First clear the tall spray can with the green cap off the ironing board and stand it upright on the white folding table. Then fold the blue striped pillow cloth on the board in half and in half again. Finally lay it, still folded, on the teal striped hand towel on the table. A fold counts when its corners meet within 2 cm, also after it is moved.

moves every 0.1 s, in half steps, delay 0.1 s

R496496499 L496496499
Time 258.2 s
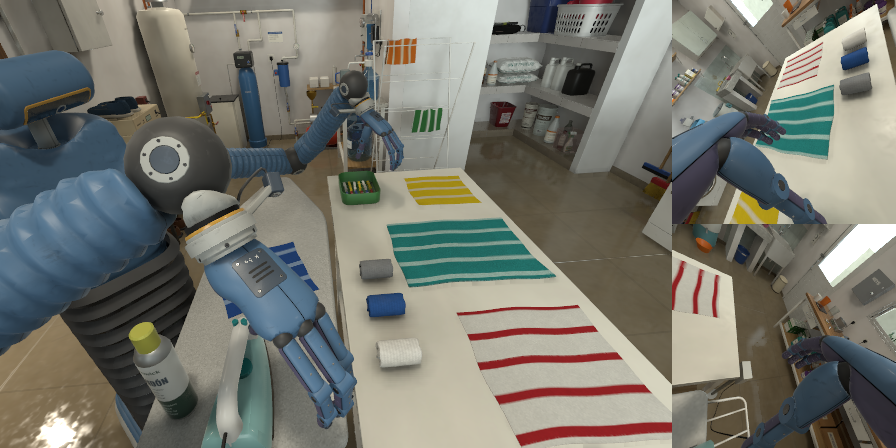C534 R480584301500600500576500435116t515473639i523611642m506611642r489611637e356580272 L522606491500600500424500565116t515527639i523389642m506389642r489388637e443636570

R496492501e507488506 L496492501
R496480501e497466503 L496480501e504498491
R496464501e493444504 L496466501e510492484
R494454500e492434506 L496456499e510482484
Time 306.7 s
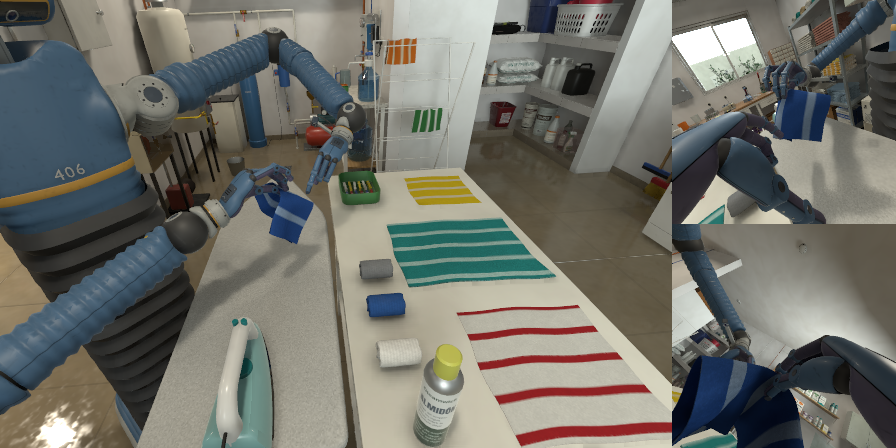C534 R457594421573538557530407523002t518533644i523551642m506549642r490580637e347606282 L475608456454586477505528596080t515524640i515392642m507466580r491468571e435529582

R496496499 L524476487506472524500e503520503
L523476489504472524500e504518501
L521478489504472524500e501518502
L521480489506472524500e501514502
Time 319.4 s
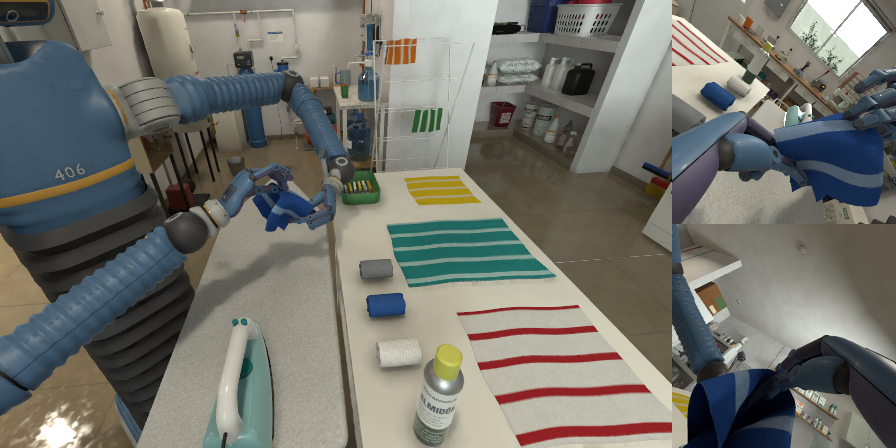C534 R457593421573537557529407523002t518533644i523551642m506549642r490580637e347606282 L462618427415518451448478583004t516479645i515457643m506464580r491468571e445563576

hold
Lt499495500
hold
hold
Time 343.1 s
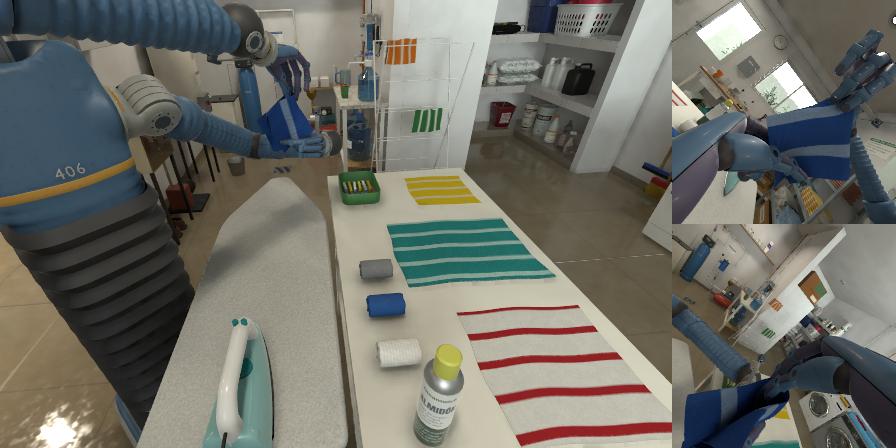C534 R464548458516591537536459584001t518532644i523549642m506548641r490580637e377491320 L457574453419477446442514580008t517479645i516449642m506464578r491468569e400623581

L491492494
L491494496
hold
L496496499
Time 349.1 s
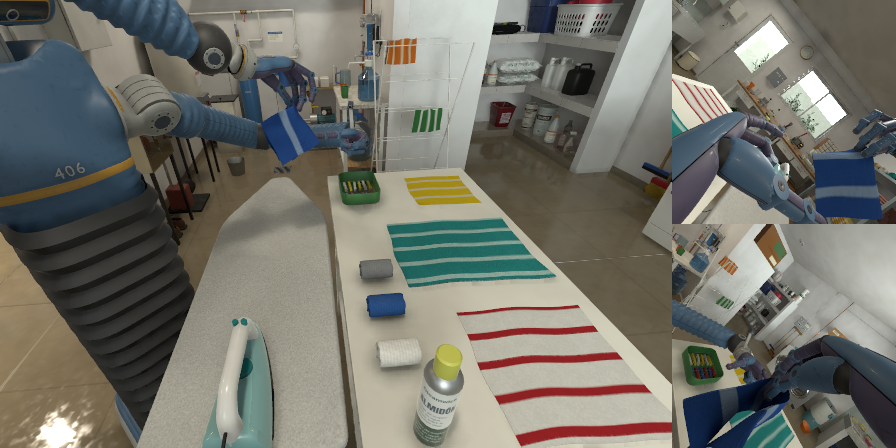C534 R467552446536589529568454557001t517532644i523549642m506548641r490580637e356455343 L490580467429483431430502571085t515527639i515389643m506465581r491468571e409613583

R509514455501540494500e482464588
R507512456501540494500e488474580
R506512458501540494500e497482569 L496494499502498500500
R506512460501540494500e505490561 L500490494508492502500
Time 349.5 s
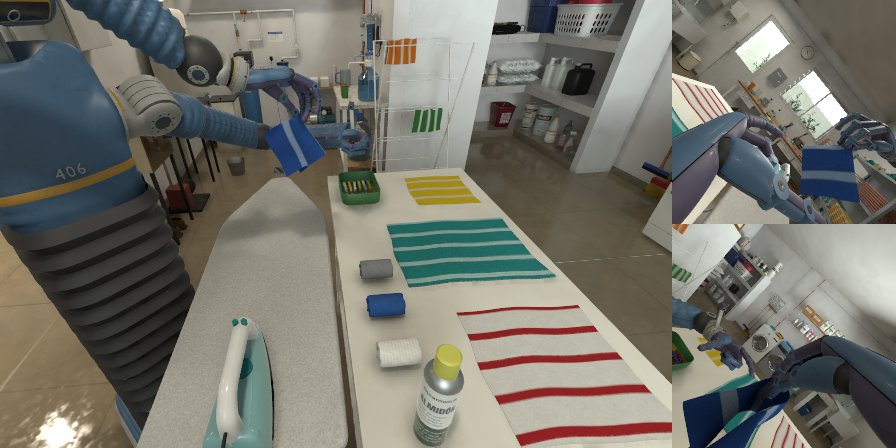C534 R471556436546587519580450534001t517533644i523549642m506548641r490580637e350446358 L490581467430482431430502571085t515527639i515389643m506465581r491468571e409613583

R505512462501540496500e511496554 L505486489514484501500
R506510468503540497500e516502545 L506484485516482502500
R504506474503540497500e519508538 L502486482514484501500
R503504480502540500500e522510534 L502488482512486503500
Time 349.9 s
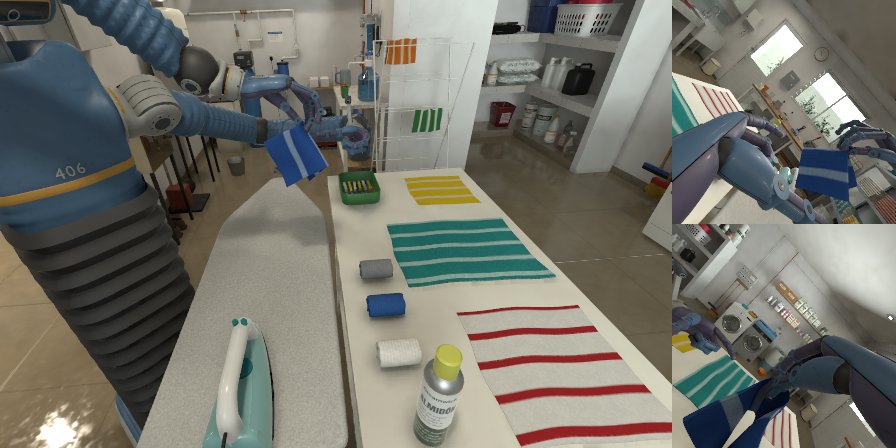C534 R474558427553585504585447505001t517533644i523549642m506548641r490580637e350445367 L492579464438489422422493562085t515527639i515389643m506465581r491468571e407607587

R504502484501540502500e529514526 L500488484510488502500
R505498487501540504500e536520513 L500488485508490502500
R503500486501540504500e541530500 L498488483506492500500
R503500488501540504500e548538487 L499490481506494500500
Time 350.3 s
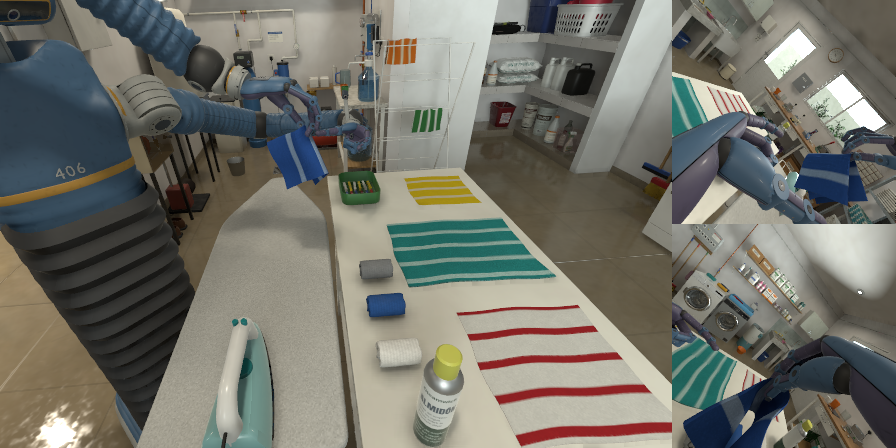C534 R475559422550586490584449480001t517533644i523549642m506548641r490580637e356448367 L494577460445493417418489556085t515527639i515389643m506465581r491468571e407601589

R503498486501540502500e556546481 L499490481506494501500
R503496486501538502500e559550478 L496490483506494501500
R503496488501538502500e564558477 L494490482504494501500
R503496488503540503500e567566478 L496490483504494501500
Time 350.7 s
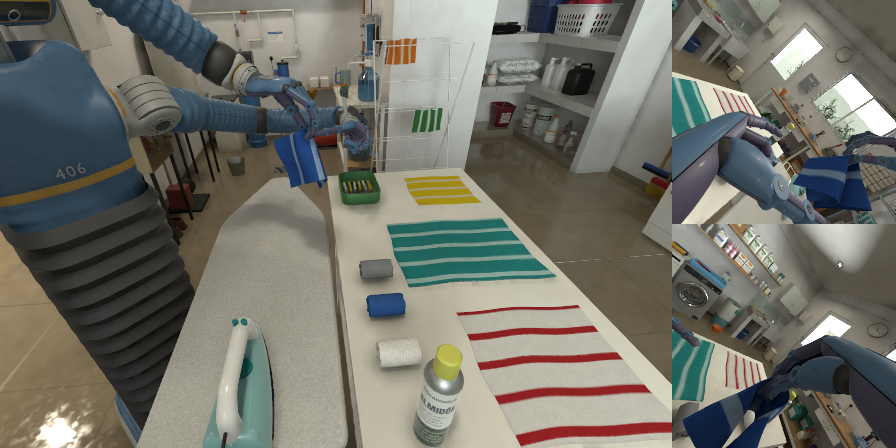C534 R476559419544587480577452459001t517533644i523549642m506548641r490580637e363455362 L494576457448495415416486552085t515527639i515389643m506465581r491468571e408598590

R503496488503540503500e569570480 L497490481506494501500
R505496489501540504500e568574484 L497490481506494500500
R505496487501540504500e569580488 L495492480506494500500
R505498487501540502500e566584492 L496492483504494501500
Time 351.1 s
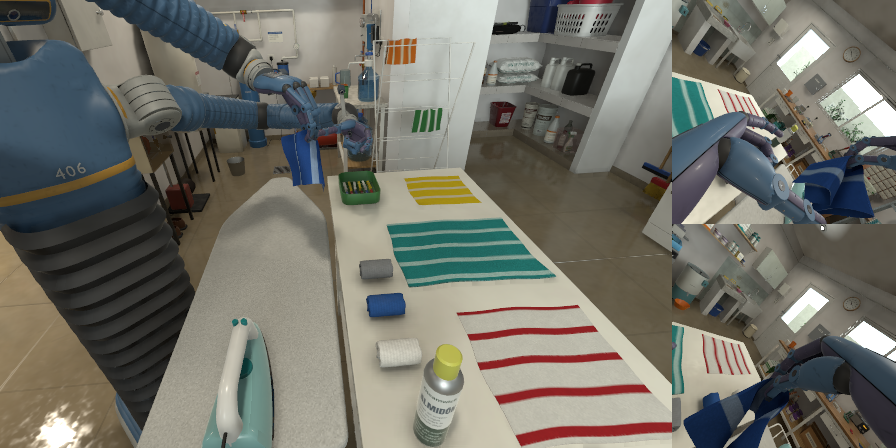C534 R477559416532589469561455435001t517533644i523549642m506548641r490580637e379472355 L494576452452499412414483548085t515527639i515389643m506465581r491468571e410592592

R503496486501540502500e563586495 L497488481504494501500
R503496486501540502500e562588499 L495490480506494501500
R503496486501540502500e552572513 L495490480506494501500
R505496487501538502500 L495490480506492501500
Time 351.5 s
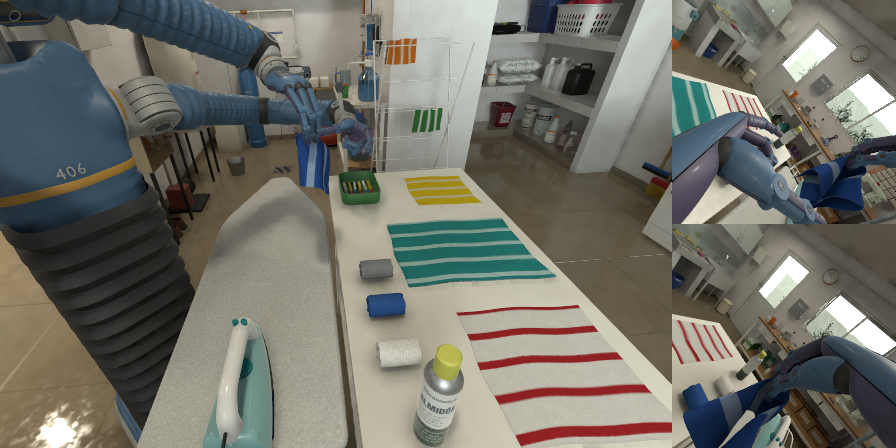C534 R478559413522591464543458420001t517533644i523549642m506548641r490580637e387485352 L494575448455501411412481544085t515527639i515389643m506465581r491468571e412588592

R503496486501536504500 L494492482504494499500
R500496492501524502500 L494492490502496499500
hold
hold
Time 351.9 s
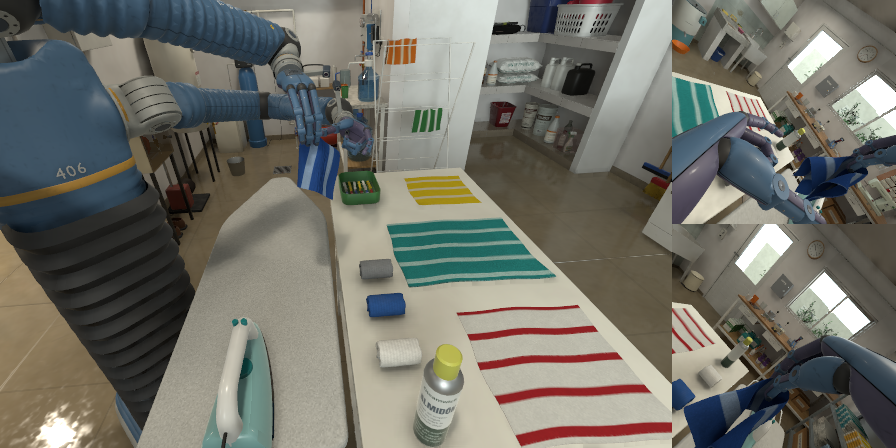C534 R479559411512591461526460412001t517533644i523549642m506548641r490580637e392491356 L495574446459504409411480540085t515527639i515389643m506465581r491468571e413583593

hold
hold
hold
hold
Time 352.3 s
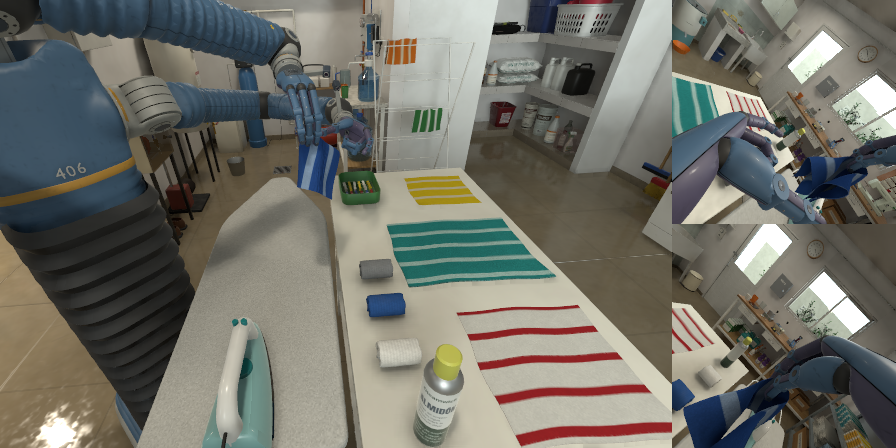C534 R479559411512591461526459413001t517533644i523549642m506548641r490580637e392491356 L494574445459504409411480540085t515527639i515389643m506465581r491468571e413583593

hold
L496496499
hold
hold
L483496475501498504500t500499501i500502500
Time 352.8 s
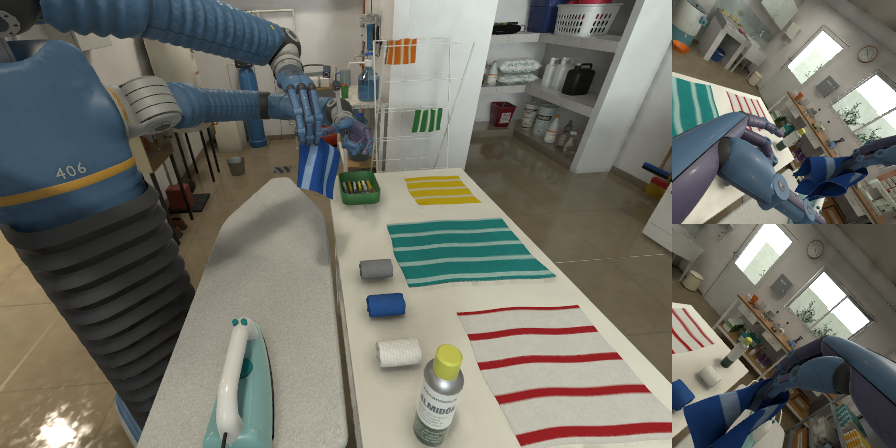C534 R479559411512591461526459413001t517533644i523549642m506548641r490580637e392491356 L495574445459504409411480540085t515527639i515389643m506465581r491468571e414583593

L469496449500496508500t500496502i500505500
L462498431500496508500t500492503i500508500
L460498428498496508500t500490502i500510500
L464498437498496508500t500494501i500509500
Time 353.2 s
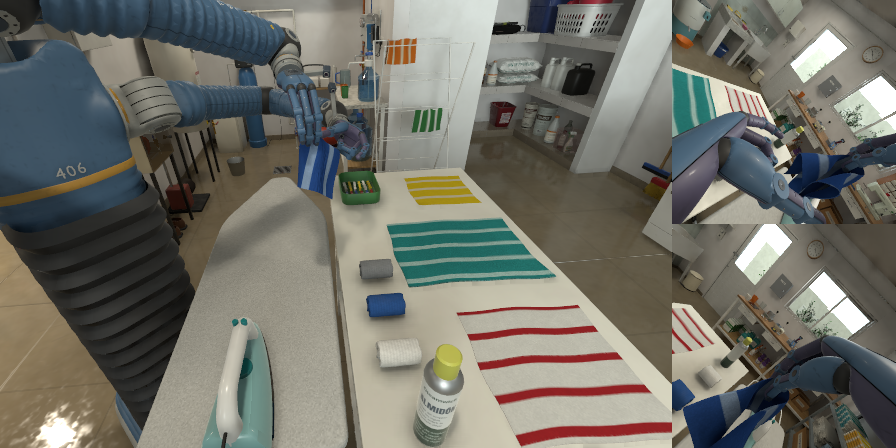C534 R479559411512591461526459413001t517533644i523549642m506548641r490580637e392491356 L489574435461501408411475538075t515521641i515396643m506465581r491468571e420574592

L469498451500496506500t500496500i500504500
L478496464501498504500i500499500
L484494473499498504500t500494501i500505500m500500499r500500499
L489494485t500500499i500500499m500501500r500501500
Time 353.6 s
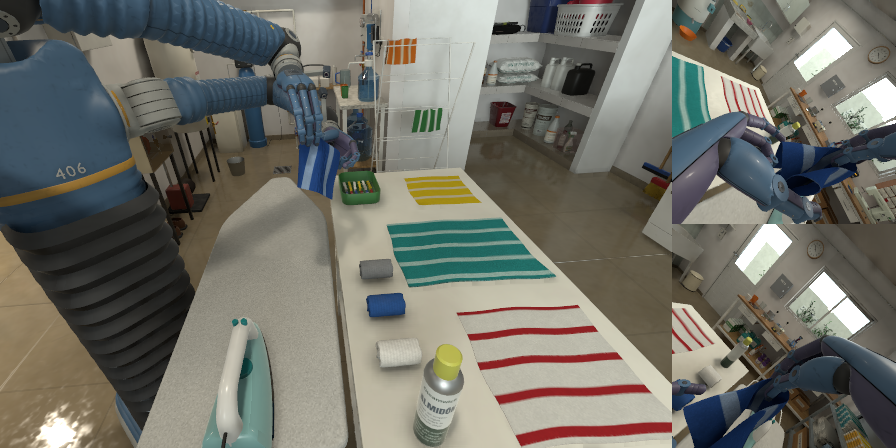C534 R479559411512591461526459413001t517533644i523549642m506548641r490580637e393491356 L485574425462499407411471536067t515515642i515401643m506465581r491468571e426566589

Lt500499500i500501500r500501500
Lt500492501i500508500m500500498r500500498
Lt500499500i500501500m500499500r500499500
Lt500502499
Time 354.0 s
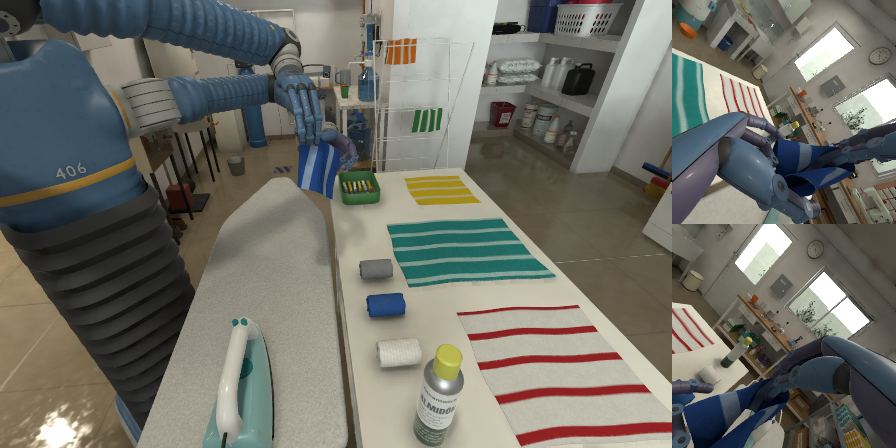C534 R479559411512591461526459413001t517533644i523549642m506548641r490580637e392491356 L484574424463498407411471536057t515509642i515409642m506466579r491469569e427565589

Lm500500501r500500501
L494494499
L492494498
Lt500496500
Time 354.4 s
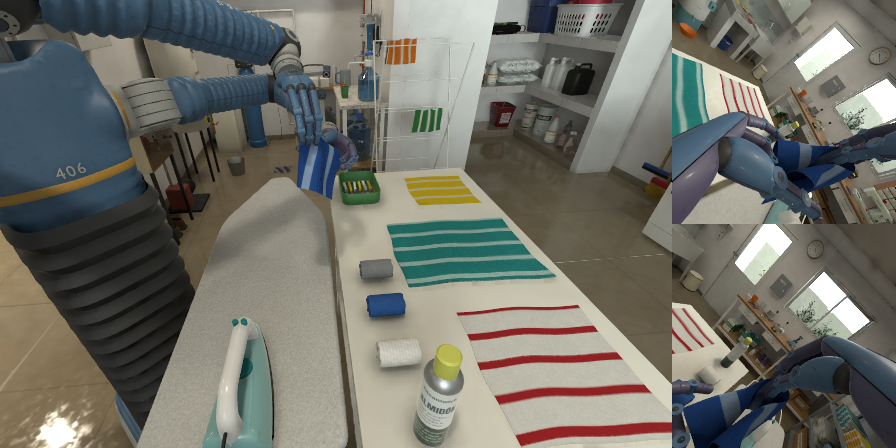C534 R479559411512591461526459413001t517533644i523549642m506548641r490580637e392491356 L484574424463498407411471536065t515515641i515404642m506466580r491468570e427565589

Lt501495502
Lt500502499
Lt500503498
hold
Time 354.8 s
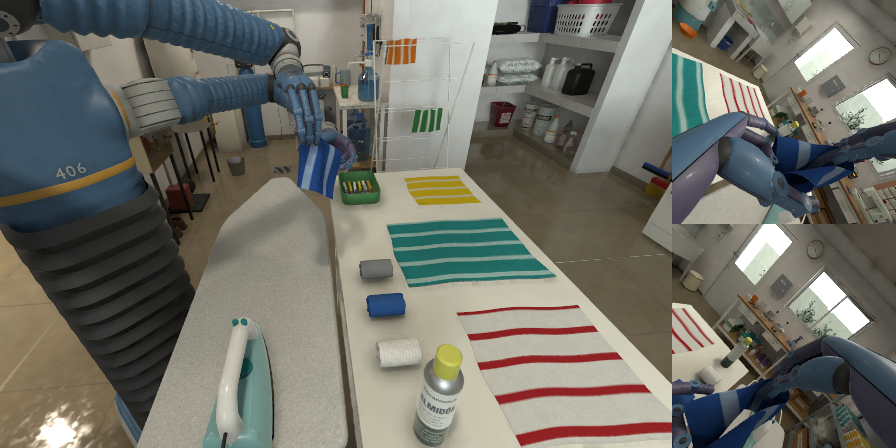C534 R479559411512591461526459413001t517533644i523549642m506548641r490580637e393491356 L484574424463498407411471536062t515512643i515404642m506466580r491469570e427565589

hold
L494494499500496500500t500499502i500503500
L493492496500494500500t500494500i500505500
Li500505500
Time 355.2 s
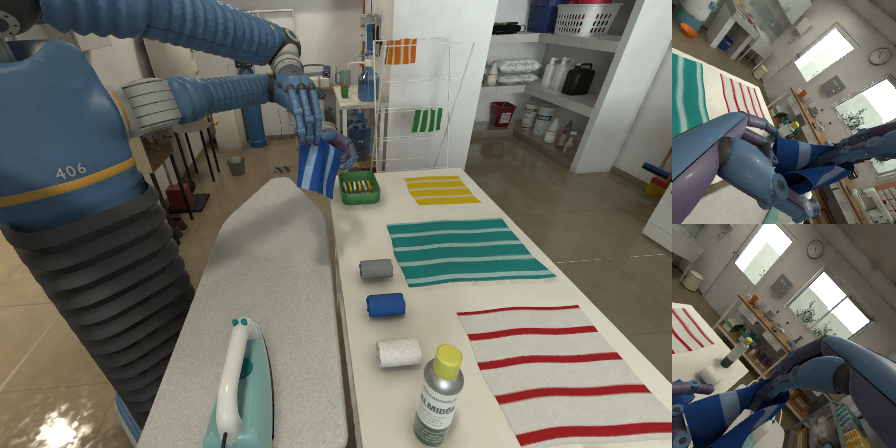C534 R479559411512591461526459413001t517533644i523549642m506548641r490580637e393491356 L484574424464498407411471535062t515513643i515406642m506466580r491469570e427563589

Li500505500
Li500505500
Li500505500
Lt500496499i500505500
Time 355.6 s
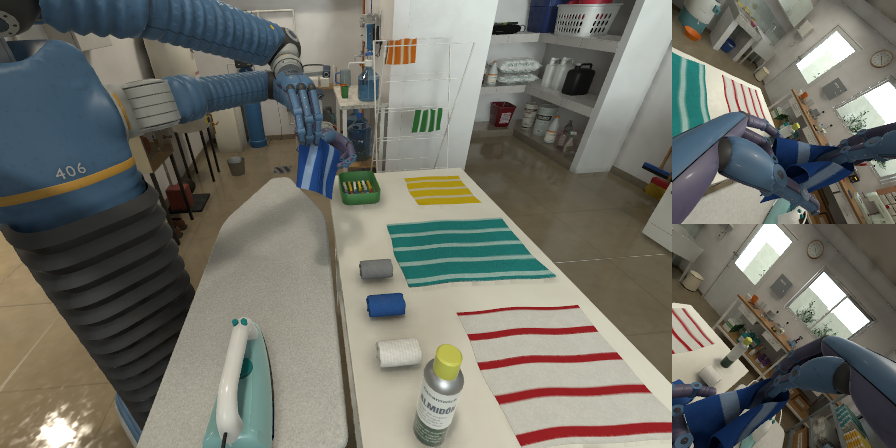C534 R479559411512591461526459413001t517533644i523549642m506548641r490580637e393491356 L484574423465498406410471534056t515510643i515412642m506466580r491469570e427562589

Lt500497500i500505500
Lt500497500i500505500
Li500505500
Lt500496501i500505500
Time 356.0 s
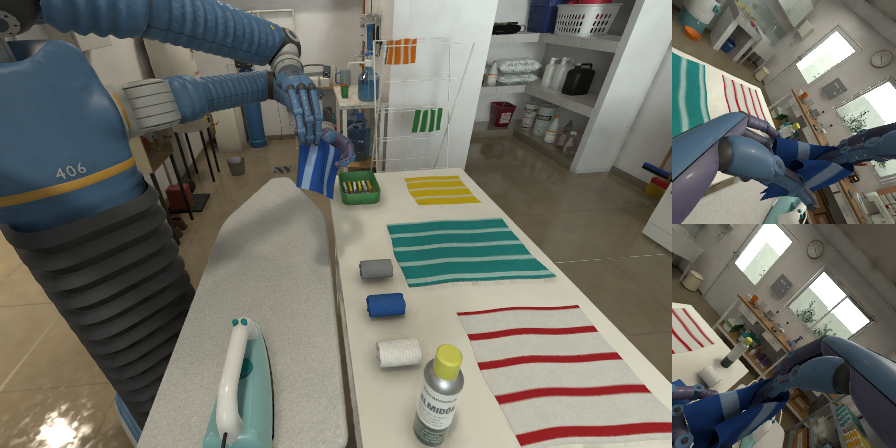C534 R479559411512591461526459413001t517533644i523549642m506548641r490580637e392491356 L484574423465498406410471534047t515505642i515419642m506466580r491469570e427562589

Lt500495501i500505500
Lt500495501i500505500
Lt500496501i500505500
Lt500496501i500505500
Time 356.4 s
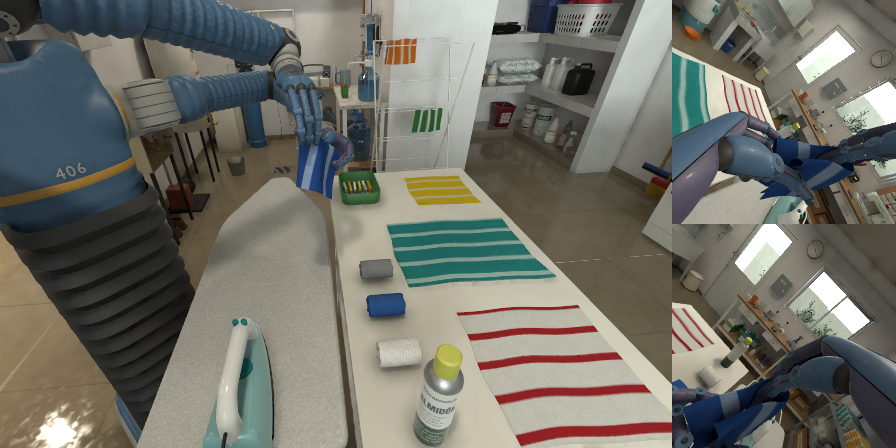C534 R479559411512591461526459413001t517533644i523549642m506548641r490580637e393491356 L484574423465498406410471534039t515500643i515426642m506465580r491469570e427562589

Lt499496500i500505500
Li500505500
Lt500496500i500505500
Lt500495501i500505500
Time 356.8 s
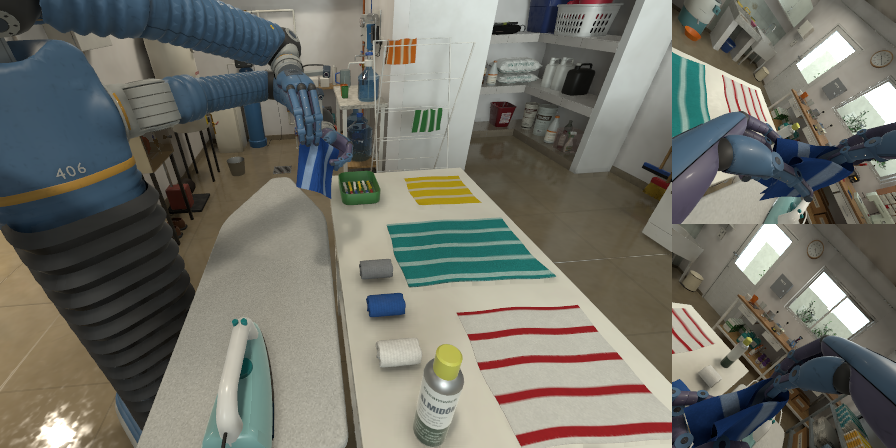C534 R479559411512591461526459413001t517533644i523549642m506548641r490580637e393491356 L484574423465498406410471534033t515496643i515432642m506465580r491469570e427562589

Lt500495501i500505500
Lt499495500i500505500
Lt499496500i500505500
Lt499496500i500505500
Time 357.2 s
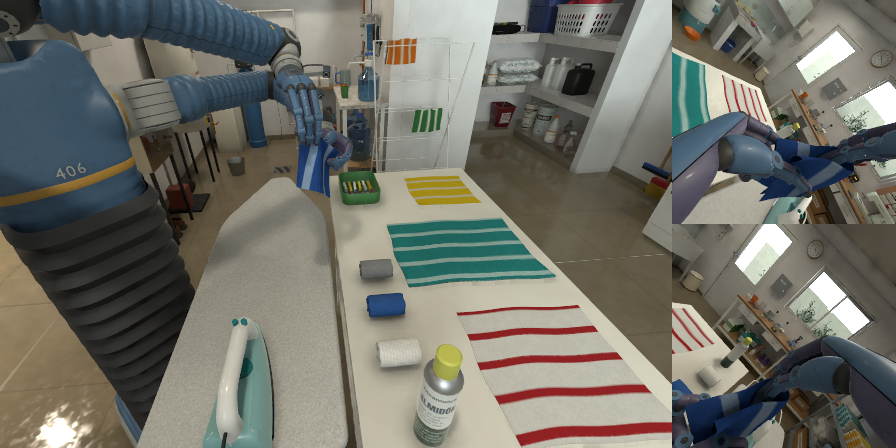C534 R479559411512591461526459413001t517533644i523549642m506548641r490580637e393491356 L484574423465498406410471534025t516491644i515439642m506465580r491469570e427562589

Lt499495500i500505500
Li500505500
Lt499495500i500506500
Lt499495500i500506500
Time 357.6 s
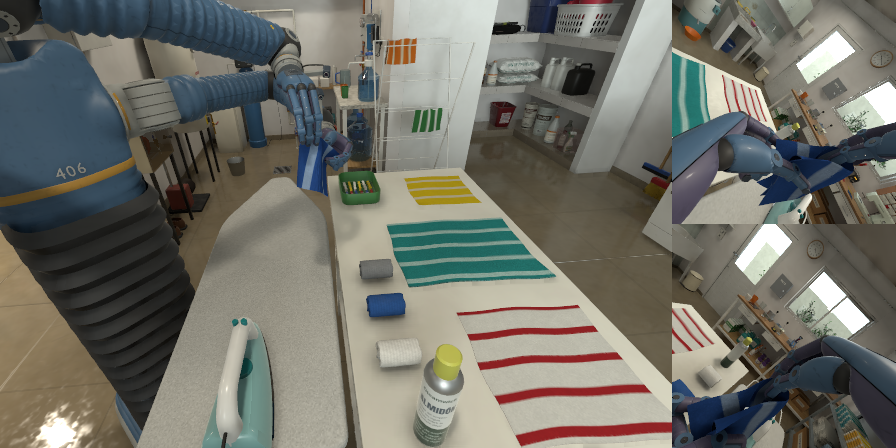C534 R479559411512591461526459413001t517533644i523549642m506548641r490580637e393491356 L484574423465498406410471534019t516488644i515444643m506464580r491469570e427562589

Lt499495500i500506499
Lt499495500i500506499
Lt499495500i500505500
Lt499495500i500504500
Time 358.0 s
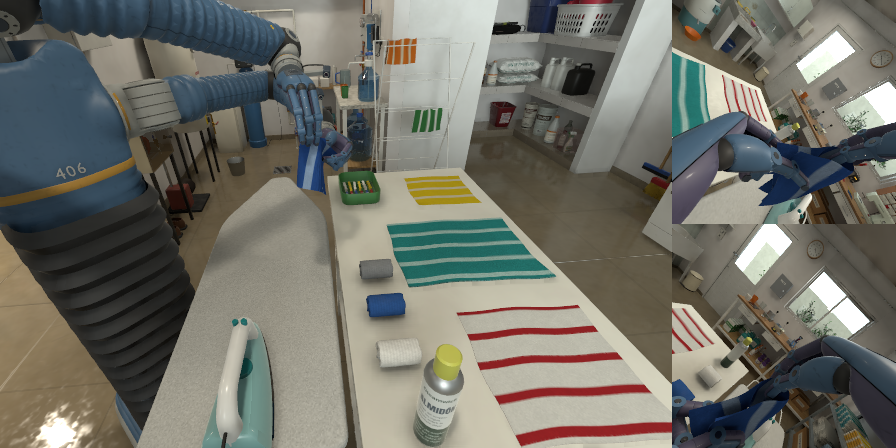C534 R479559411512591461526459413001t517533644i523549642m506548641r490580637e393491356 L484574423465498406410471534012t516484644i515451642m506464580r491469570e427562589

Lt498495500i500505500
Lt498495500i500505500
Lt498495500
hold
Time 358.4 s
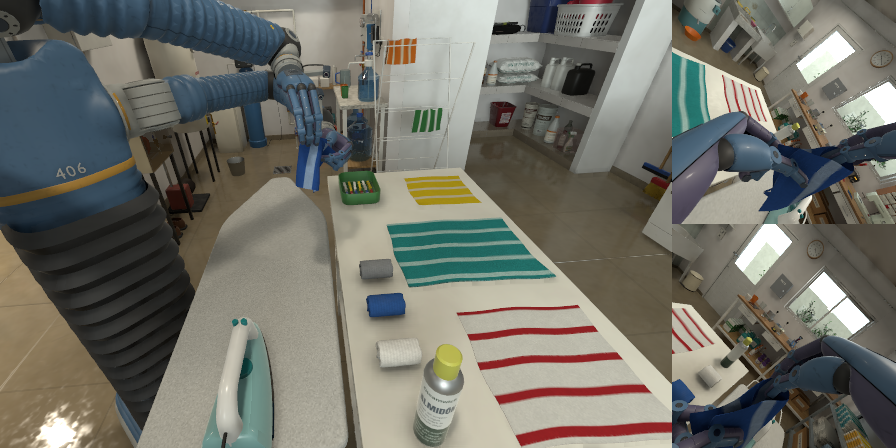C534 R479559411512591461526459413001t517533644i523549642m506548641r490580637e393491356 L484574423465498406410471534006t516481645i515456643m506464580r491469570e427562589

Lt498495500
Lt499495500
hold
hold
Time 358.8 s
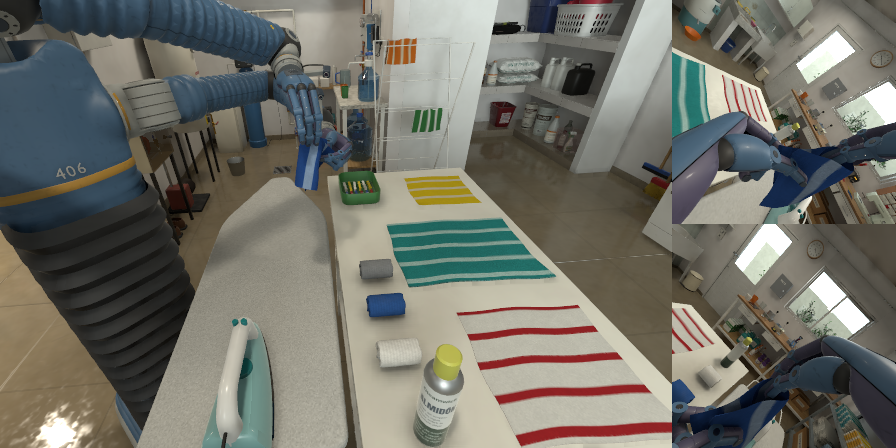C534 R479559411512591461526459413001t517533644i523549642m506548641r490580637e393491356 L484574423465498406410471534004t516479645i515456643m506464580r491469570e427562589

Lt499495500
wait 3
L498494501
L500494506t499499500
L502494507t499494500i502509496m500502500r500500499
L502494507t499488500i502513493m500501496r500500496
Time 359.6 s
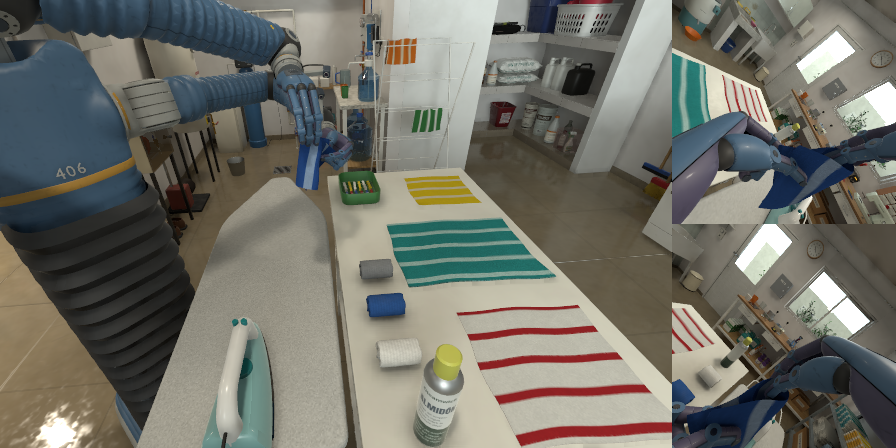C534 R479559411512591461526459413001t517533644i523549642m506548641r490580637e393491356 L485574424465498406410471534004t516479645i515457643m506464580r491469570e426564590

L502494507i502513494
L502496509t499489500i502511495m500500496r500500496
L502496509t499491500i502509496m501500496r500499496
L502496509t499492500
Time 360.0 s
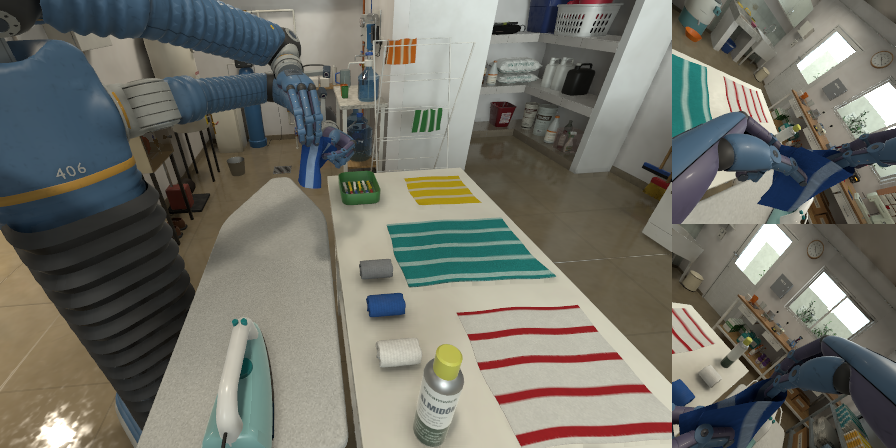C534 R479559411512591461526459413001t518532644i523549642m506548641r490580637e393491356 L486574426465498406410471534003t516479645i515458643m506464577r492468565e425565590

L501494504i502508496m500500496r500499497
Lt499493500i501508496m500500496r500499497
hold
Lm500500496r500498498
